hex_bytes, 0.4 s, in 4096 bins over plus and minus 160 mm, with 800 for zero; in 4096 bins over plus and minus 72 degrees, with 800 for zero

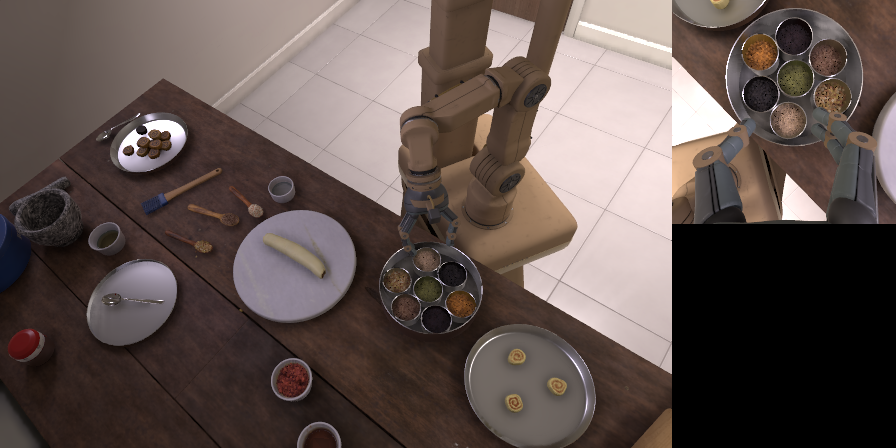R 78 781 448, 7 88 -46, -99 0 -14, 57, tips 0 -37 122, 10 35 123, -10 35 123. Camera 874, -11 83 54, 99 13 0

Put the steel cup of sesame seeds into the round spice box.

78C62455A7FC8007FF0DC80070B8108008EF8118008ED811
